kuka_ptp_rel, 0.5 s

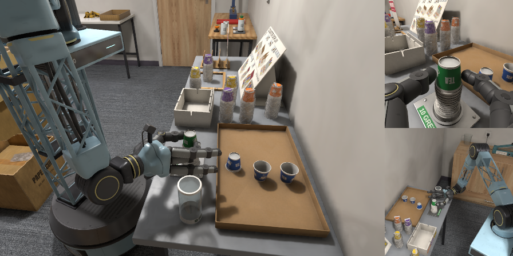R joints 41 65 5 102 69 82 -74, 649 -120 949, 35 93 -15, 93 -36 -3, 40, tips 0 -32 176, 30 116 164, 0 31 178, -30 115 165. Torso joints 619. Base. Camera 896 -613 1387, -34 74 -58, 91 41 -2

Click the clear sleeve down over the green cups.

PTP_REL {A1 -0.43, A2 -1.73, A3 -0.86, A4 0.94, A5 0.12, A6 0.06, A7 0.14}
GRIP(51.3)
SET_thumb({thumb_x 0.0, thumb_y -8.0, thumb_z 0.3})
SET_index({index_x 0.0, index_y 5.5, index_z -3.9})
SET_middle({middle_x 0.0, middle_y 6.5, middle_z 0.0})
SET_ring({ring_x 0.0, ring_y 6.9, ring_z -4.9})
SET_torso({t1 0.9})
